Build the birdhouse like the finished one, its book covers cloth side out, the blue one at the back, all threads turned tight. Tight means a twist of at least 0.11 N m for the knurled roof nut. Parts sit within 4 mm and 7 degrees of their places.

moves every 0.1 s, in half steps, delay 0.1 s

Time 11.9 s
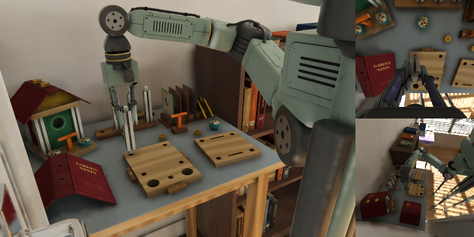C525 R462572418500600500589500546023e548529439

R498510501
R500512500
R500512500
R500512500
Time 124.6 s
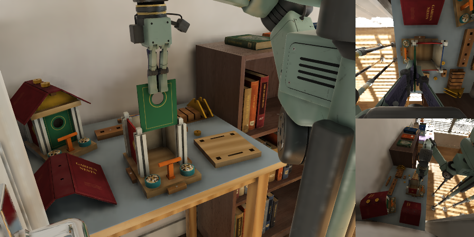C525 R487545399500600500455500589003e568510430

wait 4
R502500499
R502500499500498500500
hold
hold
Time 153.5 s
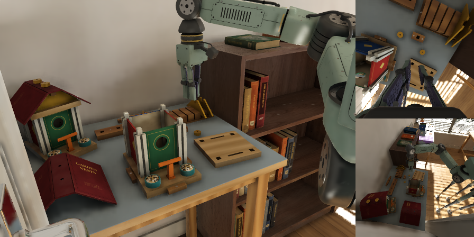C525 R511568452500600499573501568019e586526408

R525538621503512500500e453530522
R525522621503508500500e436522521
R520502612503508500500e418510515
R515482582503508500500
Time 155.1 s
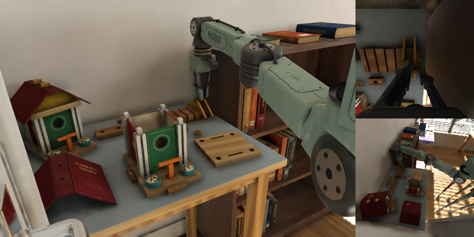C525 R521587497500600500589500546019e551539413

R500528500
R500512500
hold
R500500500
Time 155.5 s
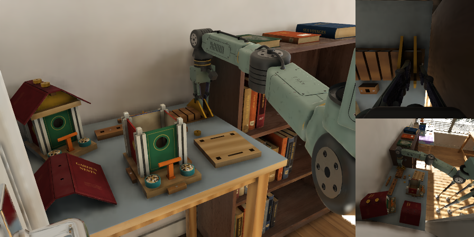C525 R521595497500600500589500546019e556543415

hold
hold
R500500500500500500481
hold
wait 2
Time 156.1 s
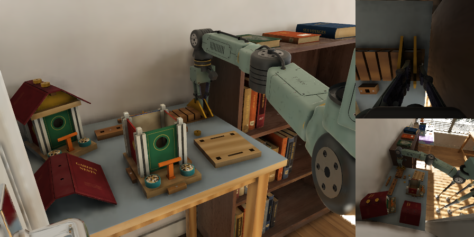C525 R520595497500600500589500546011e556543415

hold
hold
hold
hold
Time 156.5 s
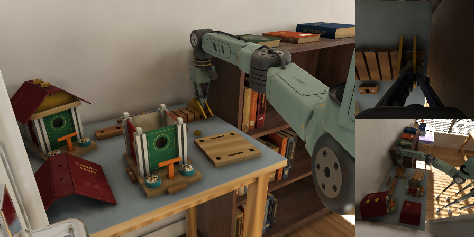C525 R520595497500600500589500546006e556543415

R500490500
R500466500
R500438497
R501416492
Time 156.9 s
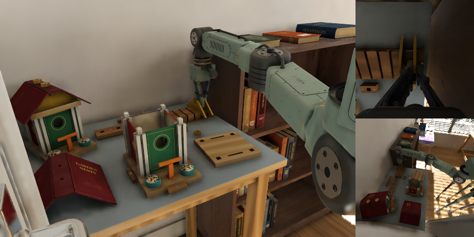C525 R521590497500600500589500546006e553540414

R503418482
R507444468
R512472455e594472498
R511484451
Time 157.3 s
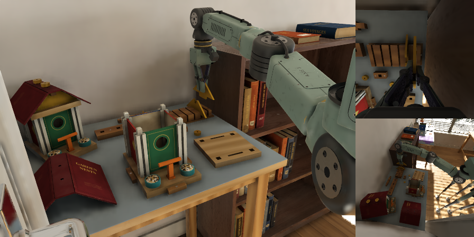C525 R521576492500600501589499546006e564533413

R510486447
R513500426498494501500
R519512402497484500500e612496477
R522520388497464500500e610498471
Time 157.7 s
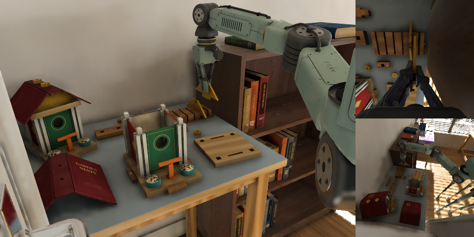C525 R523574482500600501588499548006e578530411

R520524388496442501500e597504469
R516526396496426501500e581516472
R512526407497418500500e563520478
R510524423497416500500e547524484
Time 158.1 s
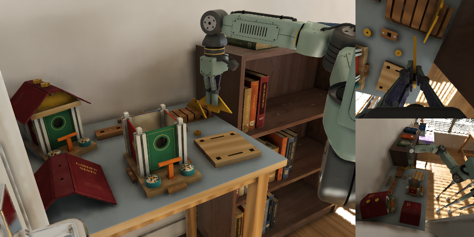C525 R528579459500600501565499576006e599531405

R505524438497418500500e531522489
R501524452497418500500e522524494
R498524464497418500500e514526498
R498524476500428500500e508524501
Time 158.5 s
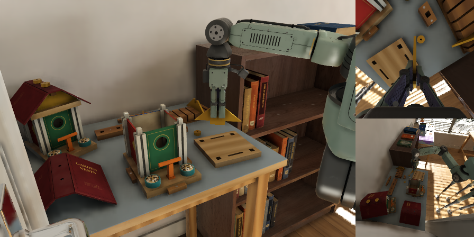C525 R529584444500600500502500600006e608537402

R497526484500444500500e504522502
R498524491500464500500
R499524496498482501500
R499514498500494500500
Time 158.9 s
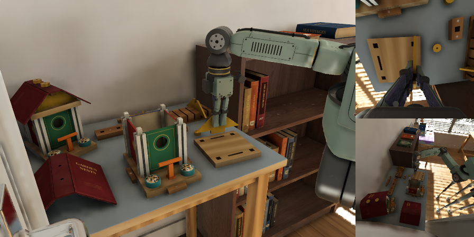C525 R528589441500600500467500595006e609540402

R500506500
hold
R500500500
hold
hold
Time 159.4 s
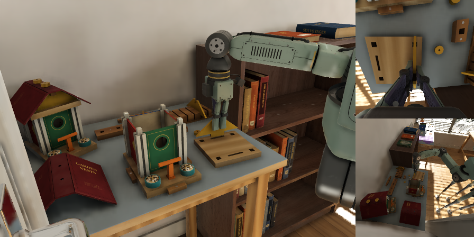C525 R528591441500600500465500594006e609542402

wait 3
R500502500
R500506500500498500500
R502508499
R502508499
R501506502
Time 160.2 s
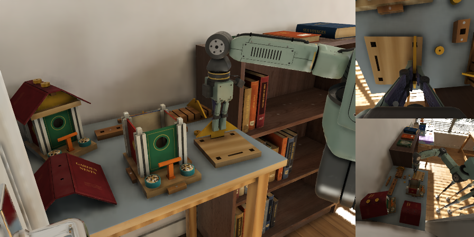C525 R528592441500600500464500593006e609543402

hold
hold
R499500498
hold
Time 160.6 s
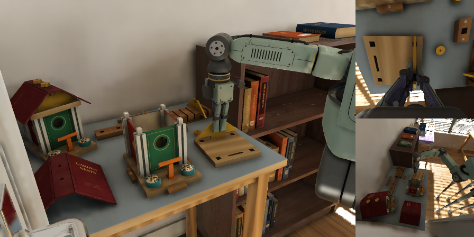C525 R528593441500600500464500593006e609543402

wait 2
R501500502
hold
R500502500
hold
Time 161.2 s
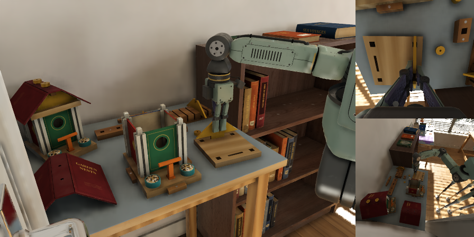C525 R529593441500600500464500593006e609543402

R500502500
R500504500
R500508500
R500512500
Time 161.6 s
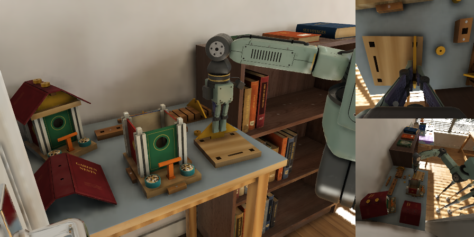C525 R528594441500600500464500593006e609544402

R500512500
R500510500
R500510500
hold
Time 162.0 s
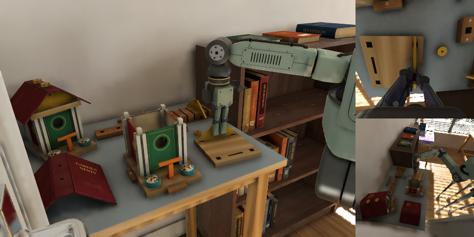C525 R528596441500600500464500593006e610545402

hold
R500504500500500500513
R500502500
hold
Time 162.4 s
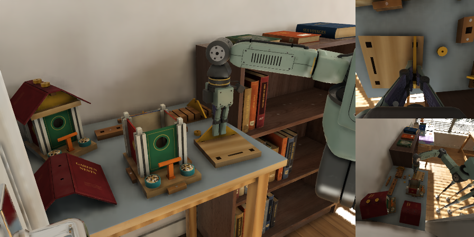C525 R528596441500600500464500593006e610545402

R500492500
R500460500e494474500
R498424501e490452498
R498398507500506500500
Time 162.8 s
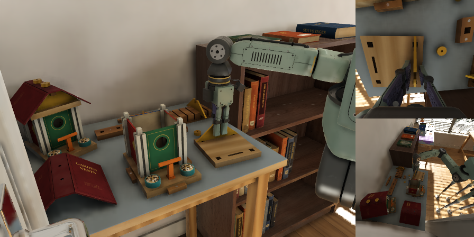C525 R528591441500600500464500593019e609540402

R496386517499512498500
R492384528499522498500e463438503
R487388540500532500500e451434505
R481416567500552500500e438446511
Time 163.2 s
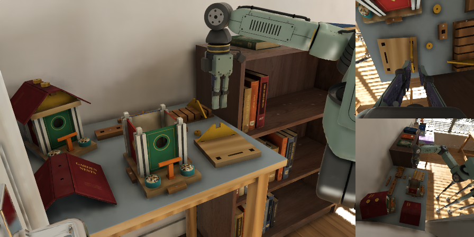C525 R528570444500600500473500596019e604531402

R475448590500572500500e420464521
R470474606502584499500e407476524
R471486607502584499500e399486524
R473490603502580499500e392494522
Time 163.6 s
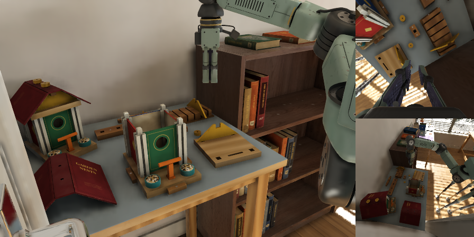C525 R522556464500600499527501596019e582522407

R476494595503574500500e388498517
R478508582504564499500
R482526565503552497500
R485540556502542499500
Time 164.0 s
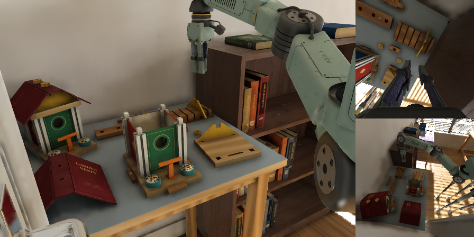C525 R517556482500600499569501572019e560523410

R486550551503538500500
R490580540503532497500
R493604532503524497500
R495608525502516499500
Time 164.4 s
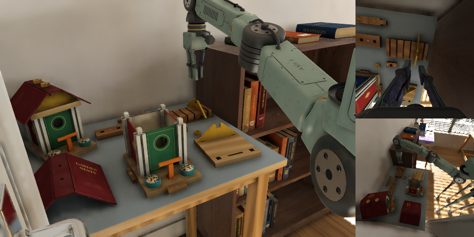C525 R514566490499600499584501554019e548529410

R497594515500510500500
R498578507
R500574503503502500500e539526511
R501556502e533516508
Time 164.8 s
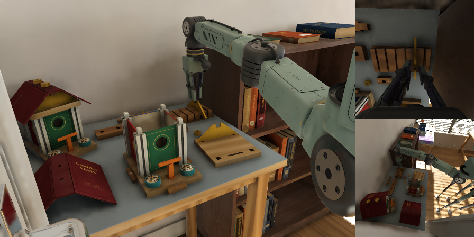C525 R514586494500600499588501547019e551539413

R502536499e518512506
R497514500e505506503
R500504500e503502503
Re501502502
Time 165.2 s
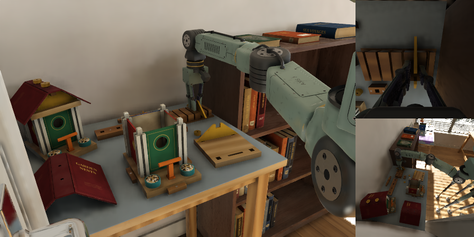C525 R514595494500600500589500546019e556542414

hold
hold
hold
hold
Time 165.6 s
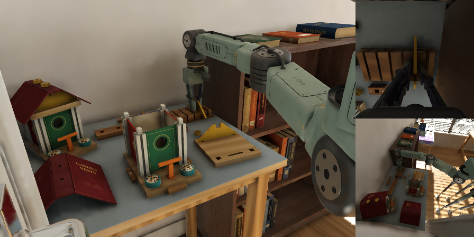C525 R514595494500600500589500546019e556542414

hold
R500502500500500500481
hold
hold
hold
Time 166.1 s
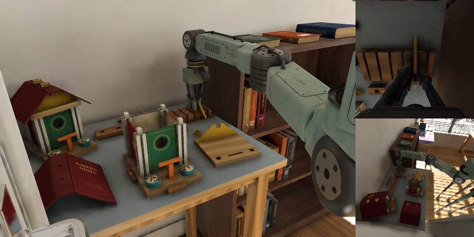C525 R514595494500600500589500546010e556543414

hold
hold
R500494500
R500470500
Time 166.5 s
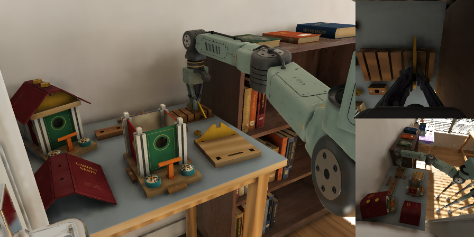C525 R514595494500600500589500546006e556542414

R502446496500498500500
R507430478500488500500
R515430456500476500500
R524444429498464501500e610460492
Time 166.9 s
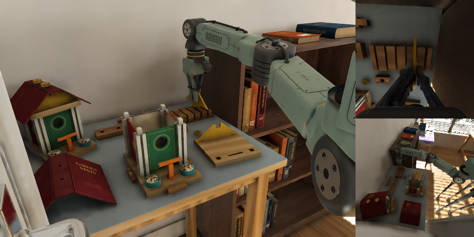C525 R515582490500600501584500554006e562536413

R529462411497454500500e619466485
R532470399497446500500e615474477
R534472389497442500500e606478472
R535474385497440500500e600484466
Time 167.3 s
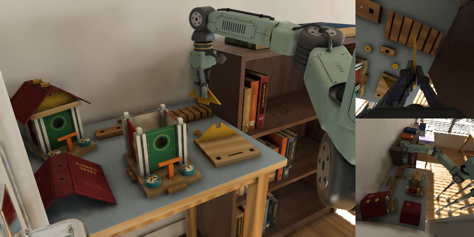C525 R521575469500600501559499581006e587530409

R537478384497438500500e593492464
R535488385496438498500e585502464
R535494385496438498500e576504463
R536506382496438498500e575514462
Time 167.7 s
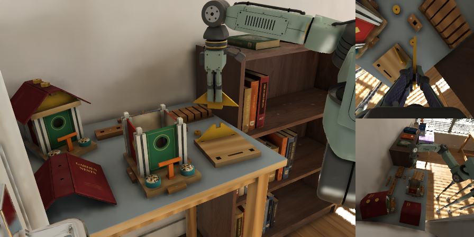C525 R528571448501600501523499597006e602528403

R535518385497440500500e569524464
R533542395497444500500e563536466
R529566409494452500500e555544471
R521574426496462498500
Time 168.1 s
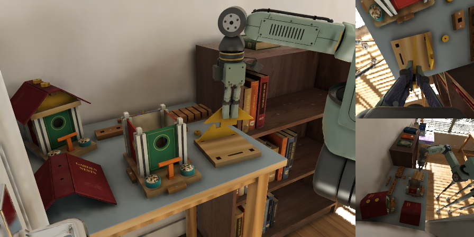C525 R536580423501600501478499598006e619535393

R514564449498472501500
R508550469498482501500
R504532486
R500516494
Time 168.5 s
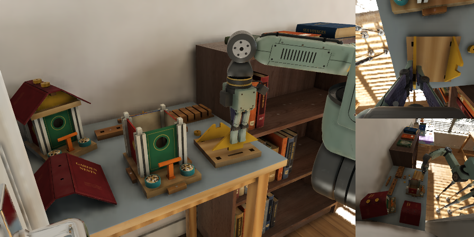C525 R538590415500600500465500594006e624543391

hold
hold
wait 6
R500502500500498500500
R500506500
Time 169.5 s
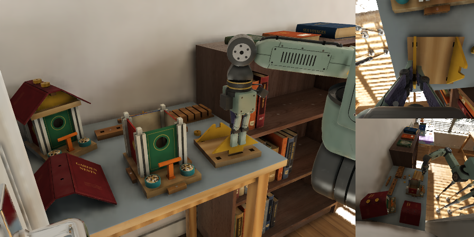C525 R538591415500600500464500593006e624543391

R500510500
R500508500
R502504499
R503502500
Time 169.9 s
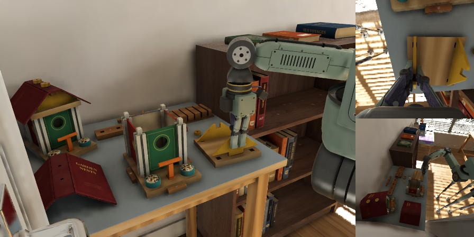C525 R538593415500600500464500593006e624544391

hold
R497500500
hold
R499500498
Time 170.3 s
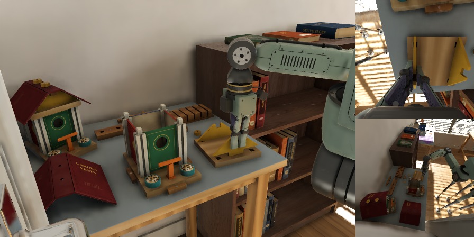C525 R538593415500600500464500593006e624544391

R502502499
R501502502
hold
hold
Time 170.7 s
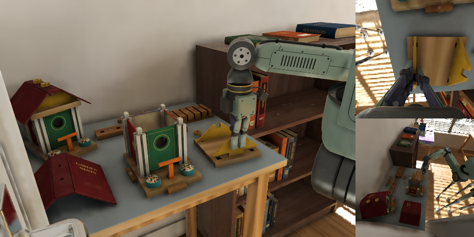C525 R538593415500600500464500593006e624544391

hold
R500502500
R500504500
R500508500
R500512500
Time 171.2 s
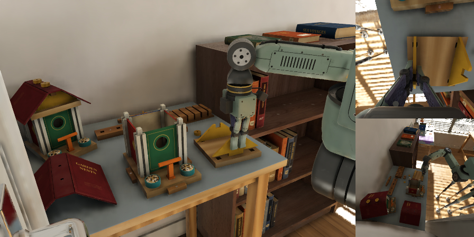C525 R538594415500600500464500593006e624545391

R500512500
R500512500
R500510500
R500506500
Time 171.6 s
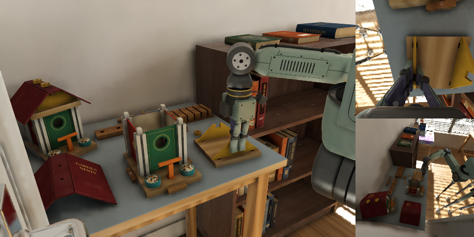C525 R538596415500600500464500593006e624546391

Re502496499
hold
hold
R500504500500500500540
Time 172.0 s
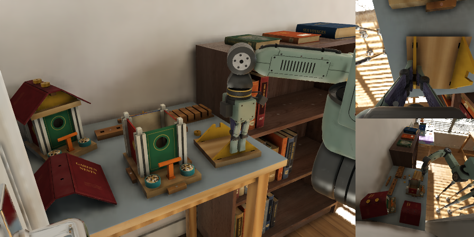C525 R538596415500600500464500593005e625546391

R500502500500500500540
R500500500500500500540
R500490500500500500540
R500460500500500500540
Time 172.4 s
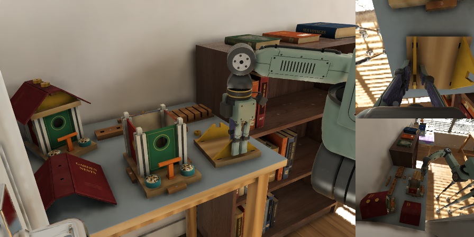C525 R538596415500600500464500593030e625545391

R498432504500500500540
R489438530500500500540e476462512
R479464555499500498540
R477496559499500498540
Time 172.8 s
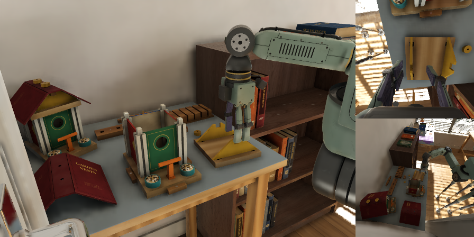C525 R536584421500600500464501593066e620539394

R482514547500500500540
R489520528501500502540
R495518512503500500537
R498512504
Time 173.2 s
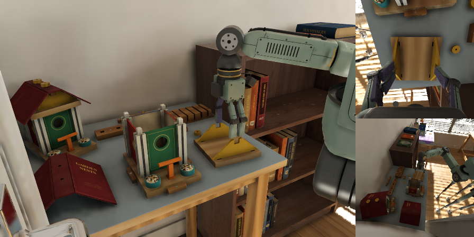C525 R533588428500600500464500593101e617541397

hold
hold
hold
hold
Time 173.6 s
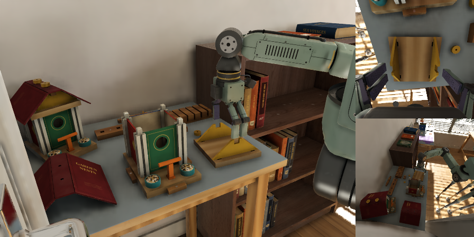C525 R533588428501600500464500593120e617541397

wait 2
R500506500
R498514501
R498528501
R500542500e503516500
R500548500e503518500
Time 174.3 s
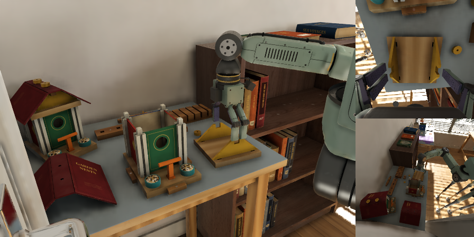C525 R533592428501600500464500593120e617544397

R501544502e503520500
R500532500e504514499
R500522500
R500510500
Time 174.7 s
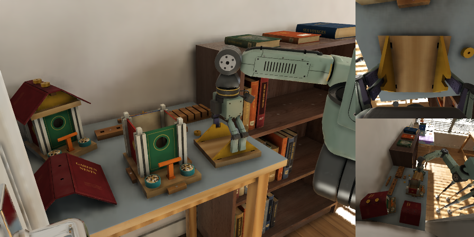C525 R533601428501600500464500593120e618547397

hold
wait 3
R500500500500500500491
hold
hold
